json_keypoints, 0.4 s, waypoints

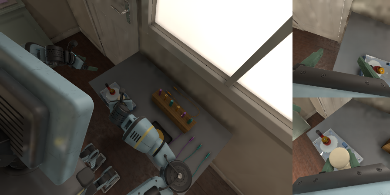R 493 67 888, 41 55 -73, 80 -61 0, 37. L 507 373 930, 59 1 -81, 2 -100 0, 108. Base. Camera 345 -248 1574, 33 29 -90, 69 -73 2
{"right": {"points": [443.1, 1.3, 975.7, 470.1, 84.1, 888.4, 515.5, 49.5, 888.3]}, "left": {"points": [436.0, 371.2, 1027.0, 508.0, 308.6, 930.1, 505.9, 436.4, 930.3]}, "base": [0.0, 0.0, 0.000]}

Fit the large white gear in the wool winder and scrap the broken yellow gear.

{"right": {"points": [444.5, 3.2, 979.8, 474.0, 81.4, 890.6, 511.8, 52.6, 890.5]}, "left": {"points": [436.4, 371.3, 1027.1, 508.4, 308.7, 930.2, 506.2, 436.6, 930.4]}}
